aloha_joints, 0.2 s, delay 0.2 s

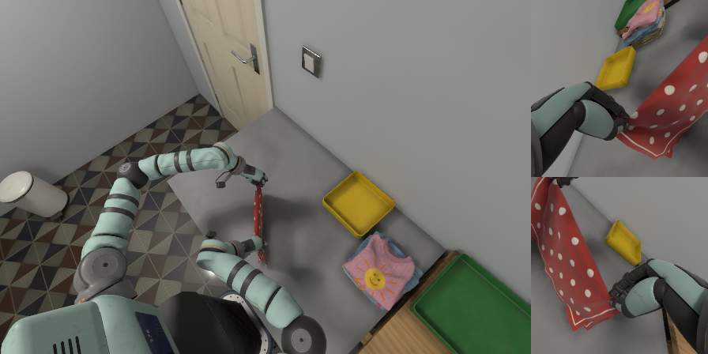R joints 99 14 -82 102 100 -128 166, 414 91 155, 4 -1 -100, 97 -23 4, 0, tips 11 37 102, 19 43 104, 4 46 104. L joints 56 70 -44 95 106 -64 7, 558 271 156, 3 -2 -100, -74 68 -3, 0, tips 11 -38 102, 17 -46 105, 3 -45 104. Torso joints 243. Base. Camera 394 -127 983, 22 43 -88, 78 -61 -11
[0.978, 1.230, -0.772, 1.664, 1.844, -1.110, 0.118, 0.00, 0.011, -0.038, 0.102, 0.017, -0.046, 0.105, 0.003, -0.045, 0.104, 1.720, 0.248, -1.427, 1.789, 1.747, -2.230, 2.895, 0.00, 0.011, 0.037, 0.102, 0.019, 0.043, 0.104, 0.004, 0.046, 0.104, 0.243, 0.000, 0.000, 0.000]

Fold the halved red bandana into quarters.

[1.027, 1.129, -0.809, 1.567, 1.798, -1.126, 0.118, 0.00, 0.015, -0.057, 0.092, 0.017, -0.029, 0.097, 0.004, -0.039, 0.101, 1.657, 0.284, -1.419, 1.753, 1.699, -2.219, 2.857, 0.00, 0.015, 0.058, 0.091, 0.016, 0.029, 0.097, 0.004, 0.039, 0.101, 0.243, 0.000, 0.000, 0.000]
